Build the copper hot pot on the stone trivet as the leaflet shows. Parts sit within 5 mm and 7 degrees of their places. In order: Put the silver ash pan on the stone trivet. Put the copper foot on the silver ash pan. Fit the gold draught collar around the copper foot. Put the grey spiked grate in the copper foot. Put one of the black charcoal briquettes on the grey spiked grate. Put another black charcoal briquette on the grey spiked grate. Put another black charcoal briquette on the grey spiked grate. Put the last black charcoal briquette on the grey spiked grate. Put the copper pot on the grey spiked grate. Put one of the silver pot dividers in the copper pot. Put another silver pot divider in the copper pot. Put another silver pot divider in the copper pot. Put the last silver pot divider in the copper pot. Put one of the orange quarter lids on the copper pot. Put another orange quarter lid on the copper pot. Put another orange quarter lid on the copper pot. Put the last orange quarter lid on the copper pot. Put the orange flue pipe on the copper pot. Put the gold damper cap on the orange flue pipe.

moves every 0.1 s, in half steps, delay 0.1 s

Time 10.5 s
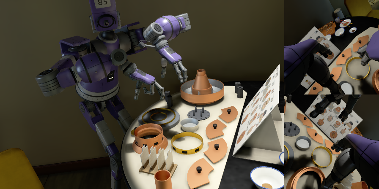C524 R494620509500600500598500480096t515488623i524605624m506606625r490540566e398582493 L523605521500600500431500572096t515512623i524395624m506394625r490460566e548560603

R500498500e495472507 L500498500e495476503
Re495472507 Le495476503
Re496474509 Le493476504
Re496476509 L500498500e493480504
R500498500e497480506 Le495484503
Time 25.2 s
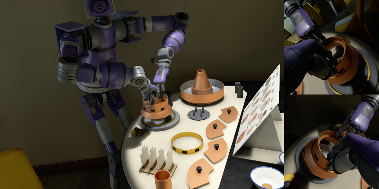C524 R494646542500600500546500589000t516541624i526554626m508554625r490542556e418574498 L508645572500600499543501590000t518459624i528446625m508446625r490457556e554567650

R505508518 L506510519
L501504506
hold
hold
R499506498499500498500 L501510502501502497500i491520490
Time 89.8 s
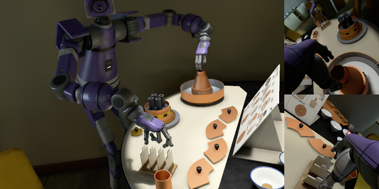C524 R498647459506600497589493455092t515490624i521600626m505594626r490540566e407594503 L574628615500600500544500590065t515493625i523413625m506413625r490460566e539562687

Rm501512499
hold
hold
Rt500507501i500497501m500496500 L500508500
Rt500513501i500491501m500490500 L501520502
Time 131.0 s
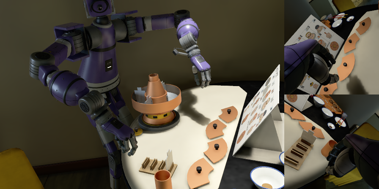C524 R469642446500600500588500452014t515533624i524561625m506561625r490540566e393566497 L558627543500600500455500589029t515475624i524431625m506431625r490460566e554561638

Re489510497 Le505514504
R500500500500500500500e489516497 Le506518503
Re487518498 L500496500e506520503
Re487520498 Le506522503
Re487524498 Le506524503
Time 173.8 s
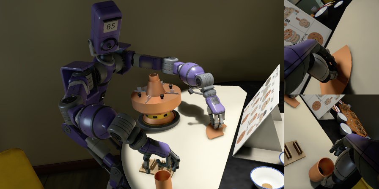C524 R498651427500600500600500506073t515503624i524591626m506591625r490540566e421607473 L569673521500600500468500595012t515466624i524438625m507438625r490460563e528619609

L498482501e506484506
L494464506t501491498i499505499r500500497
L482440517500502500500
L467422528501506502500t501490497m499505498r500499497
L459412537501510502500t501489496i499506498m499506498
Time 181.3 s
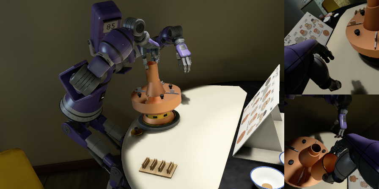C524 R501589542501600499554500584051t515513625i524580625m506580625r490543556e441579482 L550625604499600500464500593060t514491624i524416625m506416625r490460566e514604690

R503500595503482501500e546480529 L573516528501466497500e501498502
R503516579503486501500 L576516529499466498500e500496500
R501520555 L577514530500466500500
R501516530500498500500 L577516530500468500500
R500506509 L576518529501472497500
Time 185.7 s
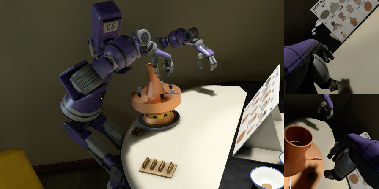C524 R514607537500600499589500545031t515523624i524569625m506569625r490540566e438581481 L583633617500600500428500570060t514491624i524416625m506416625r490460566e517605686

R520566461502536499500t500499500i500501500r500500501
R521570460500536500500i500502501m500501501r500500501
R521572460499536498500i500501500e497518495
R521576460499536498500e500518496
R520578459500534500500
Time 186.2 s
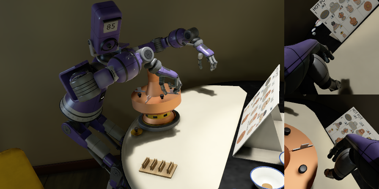C524 R520628525500600500600500509029t515525624i524569625m506569626r490540566e436588478 L583633617500600500428500570060t514491624i524416625m506416625r490460566e517605686

R522584458500532500500
R521578460500526500500
R516562468500518500500
R511542478500510500500
R504520491
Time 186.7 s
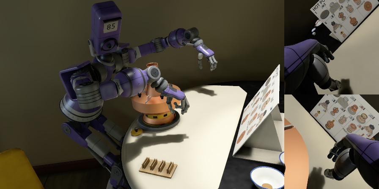C524 R526648515500600501599500485029t515525624i524569625m506569626r490540566e438597477 L583633617500600500428500570060t514491624i524416625m506416625r490460566e517605686

hold
hold
hold
B497498500
B487492500
B475484500
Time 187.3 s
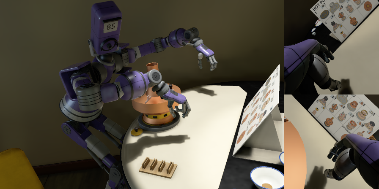C524 R525650514500600500599500484029t515525624i524569625m506569626r490540566e435597477 L582633617499600500428499570060t514491624i524416625m506416625r490460566e515605686

R493496499499500498500 L491494500 B464477500
B456472500
B454471500
B457473500
B465478500
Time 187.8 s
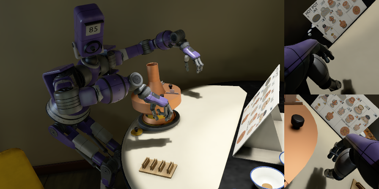C524 R499649512500600500599500484029t515525624i524569625m506569626r490540566e409597474 L556632614500600500428500570060t514491624i524416625m506416625r490460566e488605683

L504502500500498500500 B476485500
B489493500
L505504502500500500500
hold
hold
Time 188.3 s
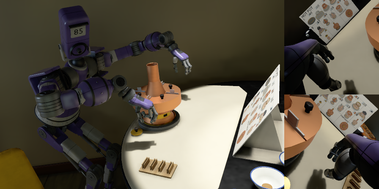C524 R489649511500600500599500484029t515525624i524569625m506569626r490540566e401597473 L546633613500600500428500569060t514491624i524416625m506416625r490460566e480605682

L497498499
hold
hold
R484506500502502499500
R464512502504504500500
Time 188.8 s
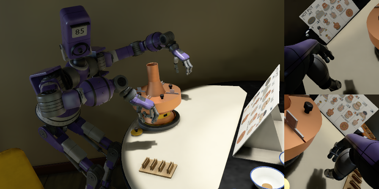C524 R489649511500600500599500484029t515525624i524569625m506569626r490540566e402597473 L546633613500600500428500569060t514491624i524416625m506416625r490460566e480605682

R440522508509512500500
R426530519512518498500
R430536535516522496500
R447538553519526494500e485524497
R470538570518526495500e522518502
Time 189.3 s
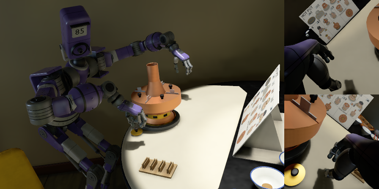C524 R474656515503600509596499471029t515525624i524569625m506569626r490540566e390602470 L546633613500600500428500569060t514491624i524416625m506416625r490460566e480605682

R490536577516522496500
R502526565510514497500
R507514544506506499500
R505506520
hold
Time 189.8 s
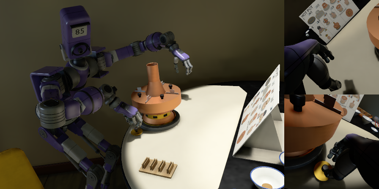C524 R471664533510597520590500456029t515525624i524569625m506569626r490540566e401608472 L546633613500600500428500569060t514491624i524416625m506416625r490460566e480605682

R500500500500502500500
hold
hold
R500516500500498500500
R500530500
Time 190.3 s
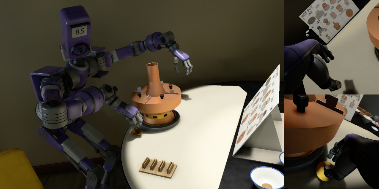C524 R471664534510597520589500455029t515525624i524569625m506569626r490540566e401609472 L546633613500600500428500569060t514491624i524416625m506416625r490460566e480605682

R502536499
R502534499t500502500i500498500m500497499
R500522500t500508500i500492500m500491499
R498510501t500511500i500489500m500489500
Rt500502500i500499500m500499500
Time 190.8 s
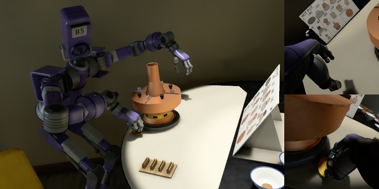C524 R471672533510597520590500456020t515529624i524564625m506563625r490540566e401614473 L546633613500600500428500569060t514491624i524416625m506416625r490460566e480605682

Rt500505498i499499499m500499499r500500499
Rt501511496i499498498m500496497r500500497
Rt501514495i499495498m500494497
Rt501511497r500500497
R499498498t500506499m500495499r500500497
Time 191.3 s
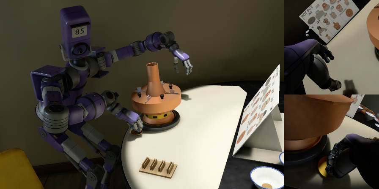C524 R471672534510597520590500456013t515534623i523562624m506562625r490540564e401614473 L546633613500600500428500569060t514491624i524416625m506416625r490460566e480605682

R494486494e495484498
R491472492i500497499r500500497
R491460492t500509498i500496500r500501497
R492448493t501510497m500495498
R497428499t501511496i499495499m500494497r500501498
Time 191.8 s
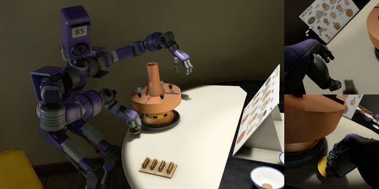C524 R470667532510597520590500456013t515533624i524561624m506561625r490541559e399610472 L546633613500600500428500569060t514491624i524416625m506416625r490460566e480605682

R504410503t501512496i499494498m500493497r500501498e501446502
R505400504t501513496m499492497e501442502
R505400504m499493497r500501499e501446506 Le500504500
R507400505500498500500r500501499e502446508
R509400508e506446510
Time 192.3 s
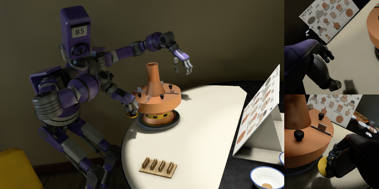C524 R470643532510597520590500456012t516534624i524561625m506561625r490542556e398597472 L546633613500600500428500569060t514491624i524416625m506416625r490460566e480606682

R519404517500496500500e519448517
R528406525498494501500
R536410530498492501500
R537412532500492500500
R537412532502490499500
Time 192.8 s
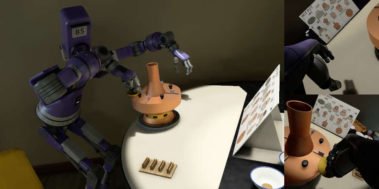C524 R477614539509598520592500461012t516534624i524561625m506561625r490543556e407580479 L546633613500600500428500569060t514491624i524416625m506416625r490460566e480606682

R537412532502490499500e534456536
R539412533500490500500
R540414535499490498500e547472542
R542428538499488498500e553482546
R546452541500488500500e547482547
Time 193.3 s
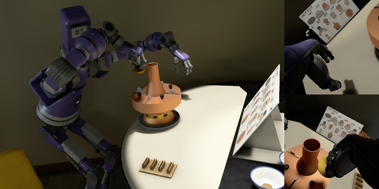C524 R486592547507597521595500469012t516534624i524561625m506561625r490543556e416572488 L546633613500600500428500569060t514491624i524416625m506416625r490460566e480606682

R554480547500488500500
R558506550499488498500
R547518538501490497500
R527518524
R513512511
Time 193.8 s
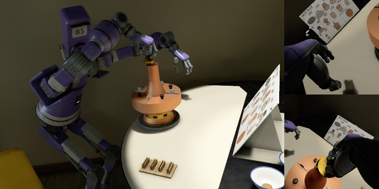C524 R501588560504598522598500481012t516534624i524561625m506561625r490543556e429571501 L546633613500600500428500569060t514491624i524416625m506416625r490460566e480606682

R504502503500500500500
hold
hold
R497508499501500497500t500512496
R496516497502502495500
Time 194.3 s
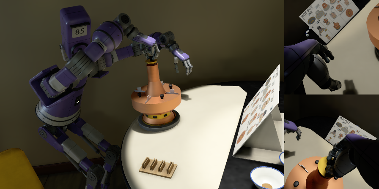C524 R501589561504598522598500481012t516534624i524561625m506561625r490543556e430572500 L546633613500600500428500569060t514491624i524416625m506416625r490460566e480606682

R498518497
R500518500t500509498i499496499m500495498
R501512502t500503499i500498499m500498499
R500506500t500499500i500501500m500501500
Rt500499500i500502500
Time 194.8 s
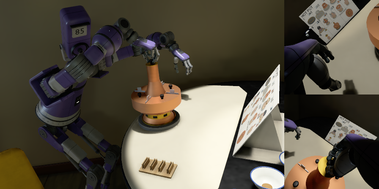C524 R501593560507597522598498480013t515533624i524561625m506561625r490543556e429574499 L546633613500600500428500569060t514491624i524416625m506416625r490460566e480606682

Rt500499500i500502500m500502500
Rt500498500i500502500m500503500
Rt500496500i500504500m500505500
Ri500503500m500503500
R500498500t500497500i500503500m500503500r500498504
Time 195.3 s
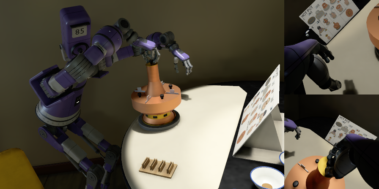C524 R501593560507597522598498480022t515529624i524566625m506566625r490543556e429574499 L546633613500600500428500569060t514491624i524416625m506416625r490460566e480606682

R500486500t500498500r500497506
R499470498t500498500r500498508
R499458489e490476506
R495454475t500496500i500503500m501503500r500500504
R488474450496498500500t500491500i500509500m501508500
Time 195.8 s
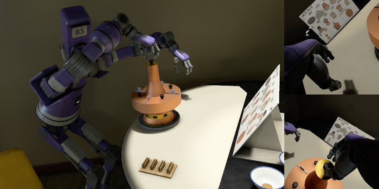C524 R501585558507597522598498480027t515526624i524568625m506568625r490540564e427570499 L546633613500600500428500569060t514491624i524416625m506416625r490460566e480606682

R482502427494498501500t500486500i500514500m500513500
R480520412492500502500t500486500i500514500m500513500r500500501
R479530409490498503500m500509500
R478534407489498504500e455526452
R478534407489498504500e452524456
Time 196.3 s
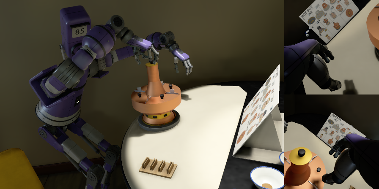C524 R495590534504599514598498482059t515510624i524584625m506584625r490540566e417576487 L546633613500600500428500569060t514491624i524416625m506416625r490460566e480606682

R478532407490498503500e452524460
R479534409490498503500
R479534409489498504500
R478534407489500504500
R479532409490500503500
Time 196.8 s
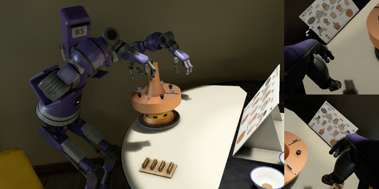C524 R489598511501600505599499483060t515509624i524584625m506584625r490540566e407582479 L546633613500600500428500569060t514491624i524416625m506416625r490460566e480606682

R482530419491498500500
R486522439
R489514460498500501500e477504492
R496506481e489500497
R500502496e497500499
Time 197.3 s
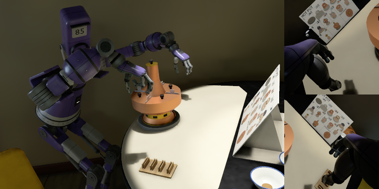C524 R485605494500600501599500484060t515509624i524584625m506584625r490540566e397588473 L546633613500600500428500569060t514491624i524416625m506416625r490460566e480606682

hold
hold
hold
hold
hold
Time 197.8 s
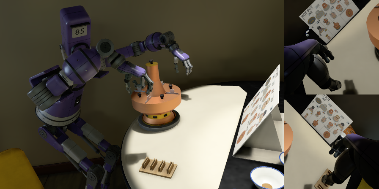C524 R485605494500600501599500484060t515509624i524584625m506584625r490540566e397588473 L546633613500600500428500569060t514491624i524416625m506416625r490460566e480606682

hold
hold
hold
hold
hold
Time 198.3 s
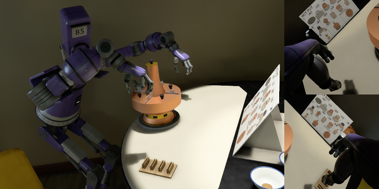C524 R485605494500600501599500484060t515509624i524584625m506584625r490540566e397588473 L546633613500600500428500569060t514491624i524416625m506416625r490460566e480606682

done
